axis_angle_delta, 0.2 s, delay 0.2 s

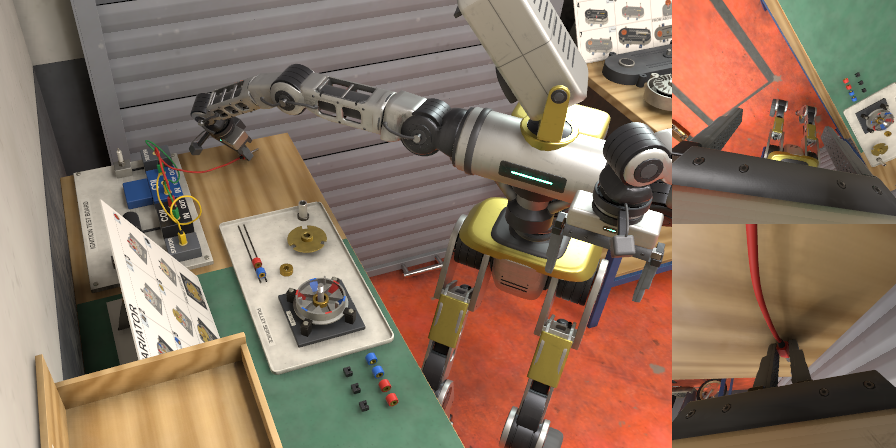R -71 -750 16, -48 13 -87, -26 -96 0, 15. L 373 153 387, 0 0 -100, 0 -100 0, 110. Base. Camera 1165 158 1096, -67 -35 -66, -46 89 0

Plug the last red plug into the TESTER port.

right position: 0.4 0.0 6.8; rotation: -0.25 -0.87 -0.44 10.2; gripper: 0.0
